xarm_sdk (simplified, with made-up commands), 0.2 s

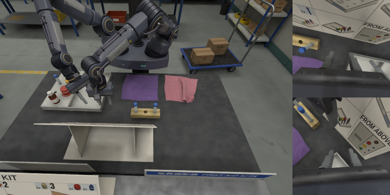R 510 -203 148, 28 41 -87, 82 -57 0, 42. L 543 -103 172, 0 0 -100, 18 -98 0, 41. Base. Camera 964 134 747, -63 -4 -77, -8 100 1
right.set_servo_cartesian([510.5, -202.9, 148.3, -179.7, -29.7, 55.2])
right.set_gripper_position(328)
left.set_servo_cartesian([543.3, -103.1, 171.6, -179.9, -0.1, 10.5])
left.set_gripper_position(319)
base.move(0.0, 0.0, 0.0)

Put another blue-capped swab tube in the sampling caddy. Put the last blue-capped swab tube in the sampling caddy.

right.set_servo_cartesian([510.4, -202.4, 148.5, -179.8, -29.7, 55.2])
left.set_servo_cartesian([543.2, -102.7, 171.7, -179.9, -0.1, 10.5])
base.move(-14.2, 16.9, 6.8)
